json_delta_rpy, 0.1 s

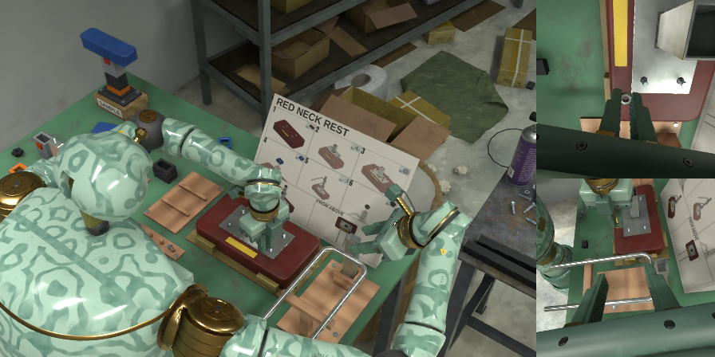R 470 -296 261, -7 74 -67, 100 9 -1, 47. L 433 -68 106, 0 0 -100, 97 -22 0, 12. Base. Camera -290 -664 1298, 54 44 -72, 61 -79 -2

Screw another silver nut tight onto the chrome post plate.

{"left": {"position": {"x": 8.7, "y": 1.4, "z": -0.4}, "rotation": {"roll": -0.1, "pitch": 0.0, "yaw": 4.2}, "grip": 0.00}}
